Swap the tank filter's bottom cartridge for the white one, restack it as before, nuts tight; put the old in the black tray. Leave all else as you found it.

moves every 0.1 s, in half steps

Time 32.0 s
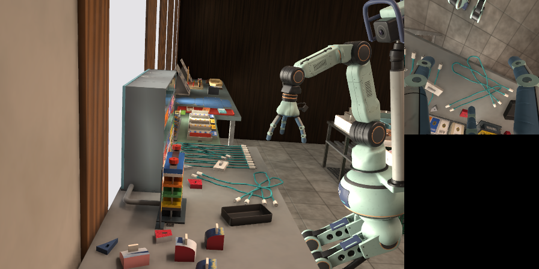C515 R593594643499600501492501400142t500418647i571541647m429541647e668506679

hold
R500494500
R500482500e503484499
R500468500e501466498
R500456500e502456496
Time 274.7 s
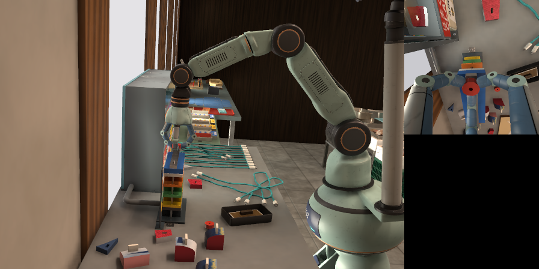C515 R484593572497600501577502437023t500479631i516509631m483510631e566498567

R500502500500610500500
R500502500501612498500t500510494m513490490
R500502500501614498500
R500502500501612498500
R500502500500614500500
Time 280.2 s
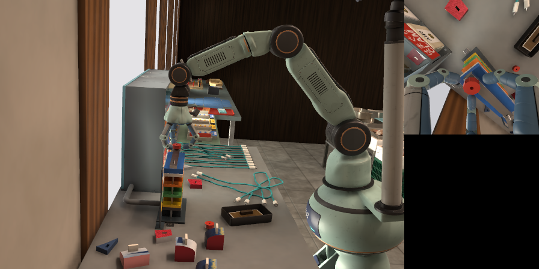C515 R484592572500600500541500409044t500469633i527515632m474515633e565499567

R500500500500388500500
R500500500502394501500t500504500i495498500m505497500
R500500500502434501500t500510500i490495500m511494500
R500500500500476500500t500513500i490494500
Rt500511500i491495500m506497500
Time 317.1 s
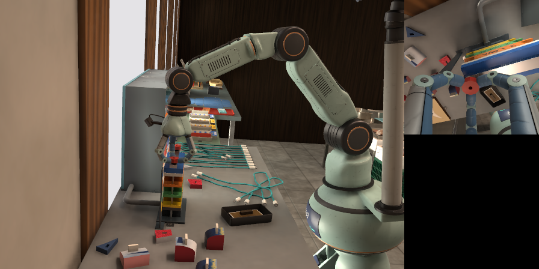C515 R484593535499600500579501562024t500478631i518508631m484508632e564501553

R500502500501522498500t500499500i501500500m499501500
Rt500497500i503502500m497502500
Rt500495500i504503500m496503500
R500502500t500491502i508506501m491506501
Rt500494501
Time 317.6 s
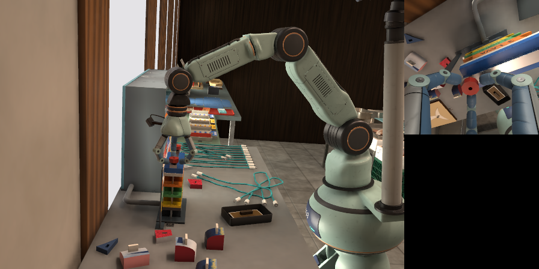C515 R484593535500600501581500558039t500470633i524512632m477513632e563501553

Rt500498501i504504501
Rt500501500m498501500
hold
Ri500501500
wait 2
R500500500500454500500
R500500500500408500500
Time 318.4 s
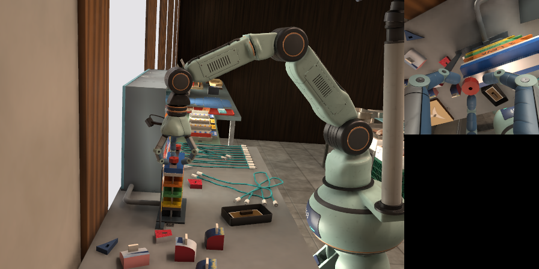C515 R484593535500600501572500569044t500470633i526515633m474515633e563501553

R500500500499392502500
R498498499499390502500
R498498499500388500500
R500500500500390500500
R500500500500392500500
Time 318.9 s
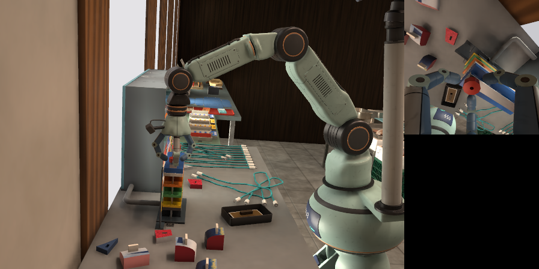C515 R484593535499600500477500597044t500470633i526515633m474515633e564501553

R500498500500390500500
R498498499500388500500
R498500499500390500500
R500500500500390500500
R500498500500390500500
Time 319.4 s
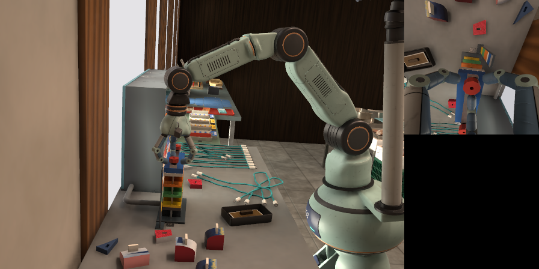C515 R483592535499600500404499529044t500470633i526515633m474515633e563501553

R500498500500390500500
R500500500500390500500
R500500500500390500500
R500500500500390500500
R500500500500390500500
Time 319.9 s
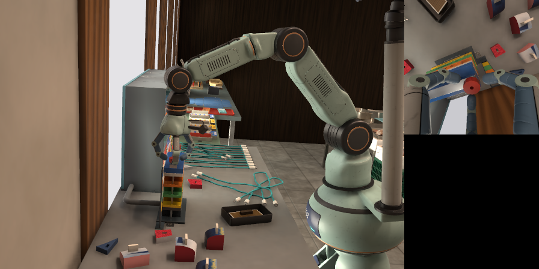C515 R483592535500600500427500432044t500470633i526515633m474515633e563501553

R500500500500390500500
R500500500500390500500
R500500500500390500500
R500500500500390500500
R500500500500390500500
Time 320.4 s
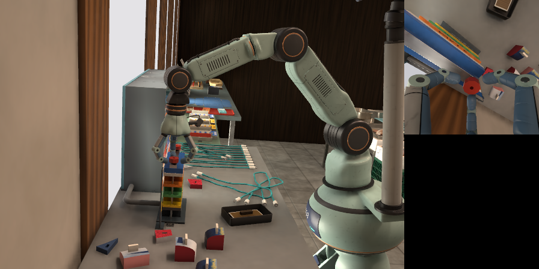C515 R483592535500600500523500403044t500470633i526515633m474515633e563501553

R500500500499390502500
R500500500497390501500
R500500500500390500500
R500502500500398500500t500507500i495497500m505497500
R500500500500438500500t500513500i490494500m510494500
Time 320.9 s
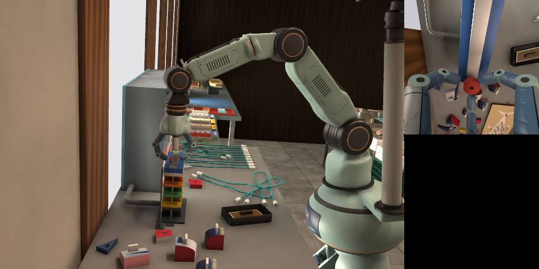C515 R483592535500600500595500468042t500471633i525515633m475515633e563501553

R500500500500478500500t500512500i490494500m510494500
Rt500499499i499499499m501499499
R500500500500500500500t500501497i496498496m505497496
Rt500506494i490494492m511494492
R500500500500508500500t500510494i486492490m515492490
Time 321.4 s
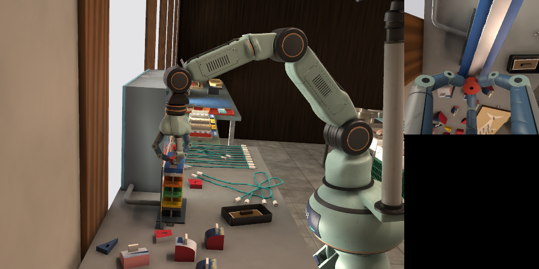C515 R483592535500600500598500478025t500479631i518510631m482510631e563501553

R500500500500546500500m513493491
R500498500500588500500t500507497i489495494m510494493
R500498500500606500500t500505498i491496495m508495495
R500498500500610500500t500506496i489495493m510494493
R500500500501610498500t500508496i488494492m511493492
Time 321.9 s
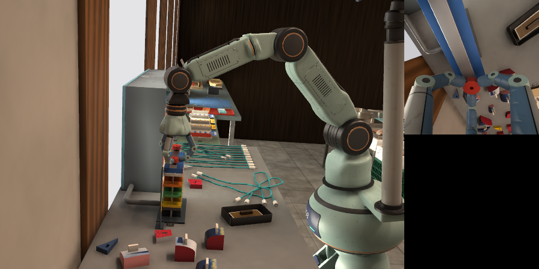C515 R483592535500600500556500417024t500480631i518509631m483510631e563501553

R500500500501612498500t500508495i487494491m512493491
R502500501500612500500
R502498501500610500500
R500498500501608498500
R500498500501610498500
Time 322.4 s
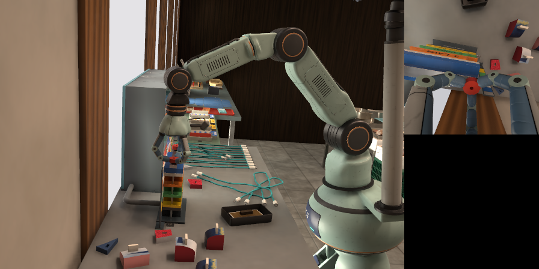C515 R483592535500600500456500410024t500480631i518510631m483510631e563501553

R500498500500612500500
R502498501500610500500
R502498501500610500500
R500498500500610500500
R500498500500610500500
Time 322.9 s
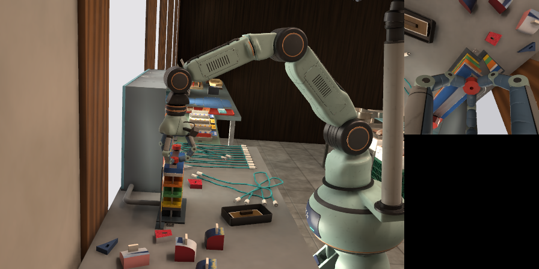C515 R483592535500600500400500494024t500480631i518510631m483510631e563501553

R500498500500610500500
R500498500501610498500
R500498500501610498500
R500498500500610500500
R500498500500610500500
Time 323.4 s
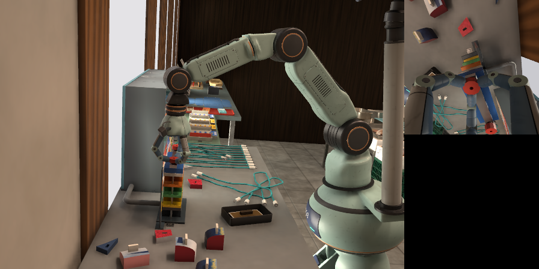C515 R483593535500600500444500583024t500480631i517510631m482510631e563501553

R500498500500610500500
R500498500501610498500
R500498500501610498500
R500498500501610498500
R500498500500610500500
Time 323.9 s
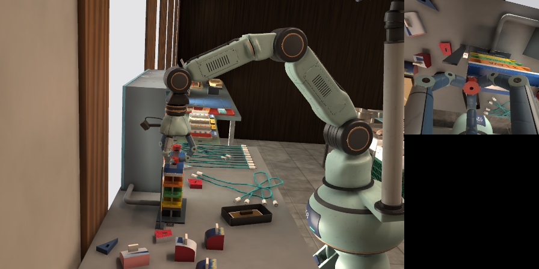C515 R483593535500600500544500590024t500480631i517510631m482510631e563501553

R500498500500602500500t500506496i490495494m509494494
R500498500501566498500t500502499i496498498m503498498
Rt500499500i501500500m499500500
Rt500497500i503502500m498502500
R500500500500500500500t500495500i504503500m496502500
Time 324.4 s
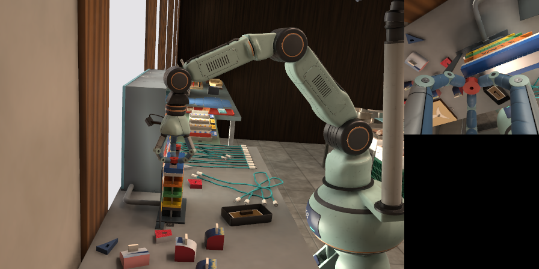C515 R483592535500600500581500558028t500478631i519510631m481511632e563501553

Rt500491500i508505500m493504500
Rt500493501i506504501
Rm496502501
Rt500499501i501501501
hold
hold
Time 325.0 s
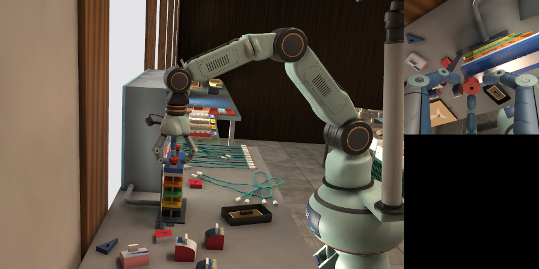C515 R483592535500600500581500558044t500470632i526515632m474515632e563501553

R500500500500454500500
R500500500499408502500
R500500500499390502500
R502500501500390500500
R500500500500388500500
